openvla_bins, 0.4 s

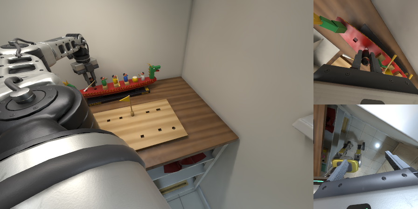R 318 123 -24, 0 75 66, 83 37 -42, 110. L -361 -124 682, 0 76 66, 60 -53 60, 23. Base. Head 52 42. Camera 481, 0 -75 -66

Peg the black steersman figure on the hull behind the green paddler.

128 128 128 128 128 128 255 129 130 131 130 127 127 0 128 128 128 128 128
